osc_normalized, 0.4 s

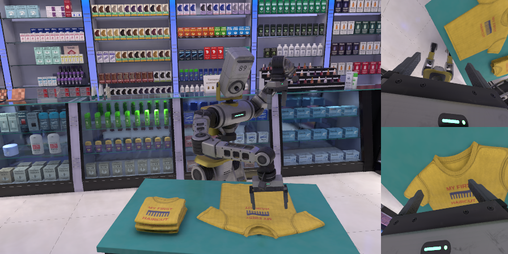R 561 -337 102, 5 12 -99, -78 -61 -11, 110. L 341 17 428, 0 0 -100, 0 -100 0, 110. Base. Camera 1155 -1220 679, -75 62 -24, 64 76 -3

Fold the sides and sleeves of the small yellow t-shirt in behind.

[0.210, 0.108, 0.127, -0.322, -0.087, 0.064, -1.00, 0.000, 0.000, 0.000, 0.000, 0.000, 0.000, -1.00, 0.000, 0.000, 0.000]
